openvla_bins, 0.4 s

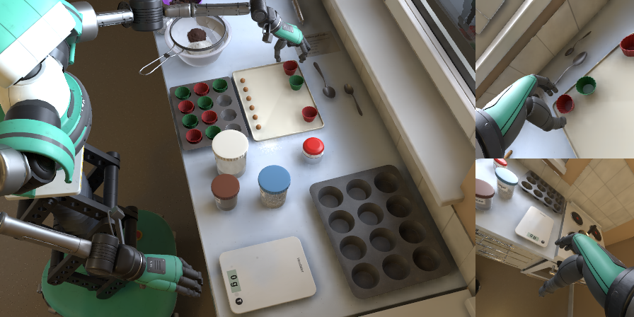R -149 271 1215, 2 58 82, 99 -9 4, 96, tips 15 -12 123, 21 106 124, 4 106 125, -13 107 122, -28 104 102. L 170 -325 1795, 2 58 81, -100 6 -2, 58, tips 15 -10 124, 24 -83 125, 6 -83 125, -10 -40 65, -22 -39 59. Base. Camera 1338, -2 -58 -82

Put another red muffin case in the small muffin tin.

128 128 128 128 128 128 255 128 128 128 128 128 128 128 128 128 128 128 128 128 128 128 129 135 131 128 128 128 154 128 128 128 128 128 128 128 128 128 128 128 128 128 128 128 128 128 128
